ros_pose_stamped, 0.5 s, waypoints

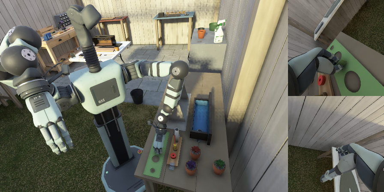R 498 -211 1396, 0 0 -100, 100 0 0, 81, tips 13 -10 103, 18 89 104, 3 90 105, -11 90 102. L 385 129 871, 1 -3 -100, -64 77 -3, 1, tips 13 -31 104, 18 -45 105, 3 -45 106, -11 -40 103. Base. Camera 857 -151 1693, -71 37 -60, 53 84 -12
right_pose: {position: {x: 0.4980, y: -0.2114, z: 1.3956}, orientation: {x: -0.707, y: -0.707, z: 0.001, w: 0.001}}
right_gripper: {position: 0.0806}
right_thumb: {thumb_x: 0.0126, thumb_y: -0.0103, thumb_z: 0.1033}
right_index: {index_x: 0.0177, index_y: 0.0890, index_z: 0.1043}
right_middle: {middle_x: 0.0033, middle_y: 0.0896, middle_z: 0.1053}
right_ring: {ring_x: -0.0105, ring_y: 0.0899, ring_z: 0.1022}
left_pose: {position: {x: 0.3846, y: 0.1293, z: 0.8715}, orientation: {x: 0.338, y: -0.941, z: 0.017, w: 0.002}}
left_gripper: {position: 0.0014}
left_thumb: {thumb_x: 0.0128, thumb_y: -0.0306, thumb_z: 0.1044}
left_index: {index_x: 0.0178, index_y: -0.0447, index_z: 0.1054}
left_middle: {middle_x: 0.0032, middle_y: -0.0446, middle_z: 0.1055}
left_ring: {ring_x: -0.0106, ring_y: -0.0398, ring_z: 0.1027}
base: {forward: 0.0000, left: 0.0000, turn_left: 0.000}

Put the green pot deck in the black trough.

right_pose: {position: {x: 0.4980, y: -0.2107, z: 1.3958}, orientation: {x: -0.707, y: -0.707, z: 0.001, w: 0.001}}
right_thumb: {thumb_x: 0.0125, thumb_y: -0.0103, thumb_z: 0.1033}
left_pose: {position: {x: 0.3880, y: 0.1227, z: 0.9144}, orientation: {x: 0.334, y: -0.942, z: 0.020, w: 0.005}}
left_gripper: {position: 0.0000}
left_thumb: {thumb_x: 0.0147, thumb_y: -0.0453, thumb_z: 0.0996}
left_index: {index_x: 0.0168, index_y: -0.0367, index_z: 0.1014}
left_middle: {middle_x: 0.0042, middle_y: -0.0376, middle_z: 0.1025}
left_ring: {ring_x: -0.0105, ring_y: -0.0393, ring_z: 0.1026}
base: {forward: -0.0002, left: 0.0004, turn_left: 0.000}
